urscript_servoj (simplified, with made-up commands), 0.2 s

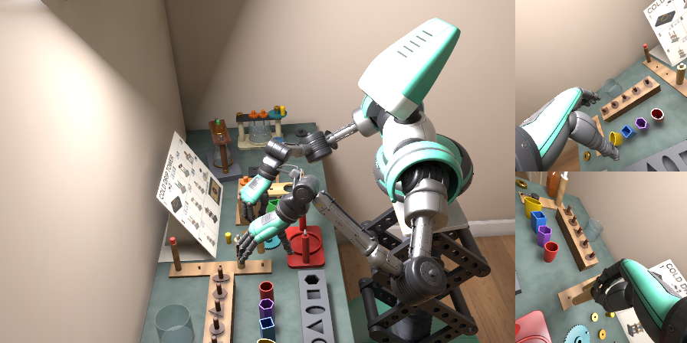R joints 62 11 -52 101 36 -89 28, 504 80 188, 0 0 -100, 82 58 0, 2, tips 15 38 124, 24 56 125, 6 54 125, -10 41 57, -21 41 52. L joints 36 68 4 117 68 -94 24, 471 371 309, 0 0 -100, -100 0 0, 96, tips 15 12 123, 21 -106 124, 4 -106 125, -12 -107 122, -28 -104 102. Torso joints 229. Base. Camera 420 1413 1226, 4 -84 -54, -100 0 -8
right: servoj([1.0873, 0.1921, -0.9156, 1.7682, 0.6317, -1.5473, 0.4916])
right: rq_move(250)
right: set_thumb([0.015, 0.038, 0.124])
right: set_index([0.024, 0.056, 0.125])
right: set_middle([0.006, 0.054, 0.125])
right: set_ring([-0.010, 0.041, 0.057])
right: set_little([-0.021, 0.041, 0.052])
left: servoj([0.6261, 1.1942, 0.0627, 2.0444, 1.1907, -1.6454, 0.4166])
left: rq_move(0)
left: set_thumb([0.015, 0.012, 0.123])
left: set_index([0.021, -0.106, 0.124])
left: set_middle([0.004, -0.106, 0.125])
left: set_ring([-0.012, -0.107, 0.122])
left: set_little([-0.028, -0.104, 0.102])
set_torso([0.229])
set_base([0.000, 0.000, 0.0000])

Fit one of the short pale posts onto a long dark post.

right: servoj([1.1156, 0.2562, -0.8360, 1.8141, 0.6738, -1.6219, 0.4997])
right: rq_move(255)
right: set_thumb([0.017, 0.053, 0.119])
right: set_index([0.021, 0.046, 0.121])
right: set_middle([0.005, 0.047, 0.122])
right: set_little([-0.021, 0.041, 0.051])
left: servoj([0.6273, 1.1942, 0.0614, 2.0451, 1.1904, -1.6458, 0.4175])
set_base([0.000, 0.000, -0.0001])
